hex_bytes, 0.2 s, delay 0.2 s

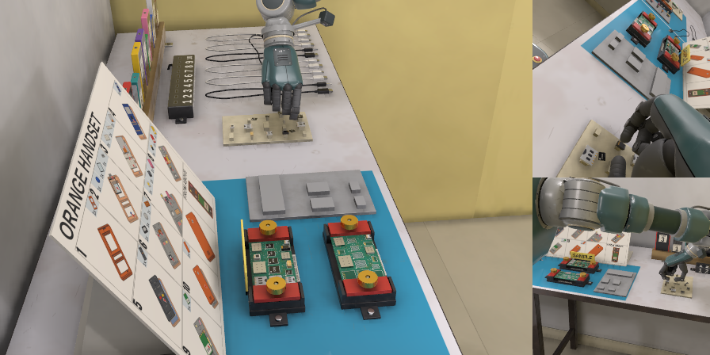R 35 575 1124, -1 100 -2, 11 -2 -99, 7, tips 18 31 106, 18 63 108, 6 44 74, -10 40 66, -22 39 59. Base. Camera 616, -1 54 84, 100 2 0

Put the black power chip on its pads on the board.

804808808800800800EBF800800800800800800800800800800800800800800800800800800
